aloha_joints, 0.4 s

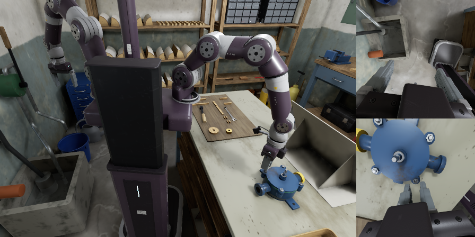R joints 117 38 36 82 -1 24 15, -122 -549 105, -1 0 -100, -75 66 0, 21. L joints 60 11 31 100 0 39 -60, 237 499 263, 0 0 -100, 0 -100 0, 94. Torso joints 800. Base. Camera -704 -206 716, 82 6 -56, 8 -100 2
[1.049, 0.188, 0.536, 1.740, 0.000, 0.679, -1.048, 1.00, 2.034, 0.656, 0.628, 1.431, -0.009, 0.421, 0.263, 0.23, 0.800, 0.000, 0.000, 0.000]

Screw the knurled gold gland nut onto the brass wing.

[1.049, 0.188, 0.536, 1.740, 0.000, 0.679, -1.048, 1.00, 2.037, 0.678, 0.633, 1.419, -0.005, 0.404, 0.230, 0.23, 0.800, 0.000, 0.000, 0.000]
